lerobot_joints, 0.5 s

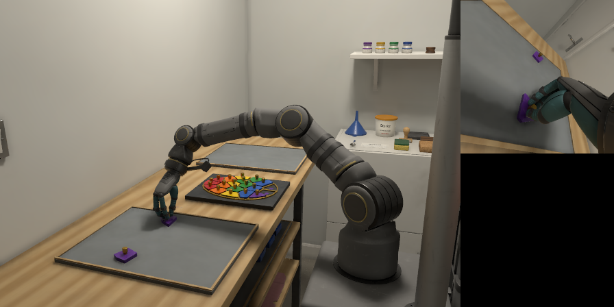R joints 36 53 41 63 5 64 -82, 586 -18 33, 0 0 -100, 34 94 0, 6, tips 13 27 105, 20 45 106, 5 46 106. Torso joints 526. Base. Camera 37 919 512, 34 -90 -28, -94 -35 -2
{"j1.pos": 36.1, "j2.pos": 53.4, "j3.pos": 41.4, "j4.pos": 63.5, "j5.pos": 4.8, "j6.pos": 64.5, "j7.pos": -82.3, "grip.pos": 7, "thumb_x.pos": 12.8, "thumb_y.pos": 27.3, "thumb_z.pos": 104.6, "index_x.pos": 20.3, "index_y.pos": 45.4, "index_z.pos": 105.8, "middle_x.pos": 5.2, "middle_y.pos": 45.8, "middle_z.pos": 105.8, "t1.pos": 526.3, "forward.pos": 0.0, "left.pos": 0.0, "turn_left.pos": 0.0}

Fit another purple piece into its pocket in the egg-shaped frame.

{"j1.pos": 38.9, "j2.pos": 46.8, "j3.pos": 41.8, "j4.pos": 66.8, "j5.pos": 7.3, "j6.pos": 64.0, "j7.pos": -76.8, "grip.pos": 0, "thumb_x.pos": 13.5, "thumb_y.pos": 37.1, "thumb_z.pos": 101.8, "index_x.pos": 19.2, "index_y.pos": 41.2, "index_z.pos": 103.6, "middle_x.pos": 4.8, "middle_y.pos": 41.5, "middle_z.pos": 104.0, "t1.pos": 526.3, "forward.pos": 0.0, "left.pos": 0.1, "turn_left.pos": 0.0}
